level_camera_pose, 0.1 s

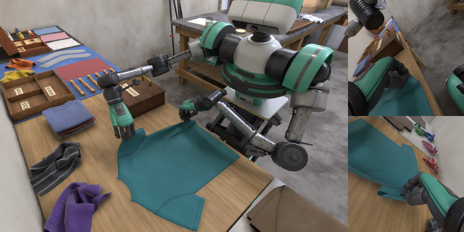R -180 551 568, -3 100 7, 51 7 -86, 0, tips 16 48 121, 21 57 125, 5 55 124, -12 51 122, -28 54 109. L 77 601 731, -8 99 9, 65 12 -75, 0, tips 15 -52 119, 22 -55 124, 4 -52 123, -12 -51 122, -28 -52 109. Base. Camera 641, 0 63 78, 100 0 0
R455638392497600507551507414000t500500500i500500500m500500500r500500500l500500500 L519650433492599509565512425000t500500500i500500500m500500500r500500500l500500500 B500500500

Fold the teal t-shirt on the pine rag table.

R459636388495599509551511415000t505532478i498476488m500489494 L521649431490599512565516425000t506472480i498523488m501509496
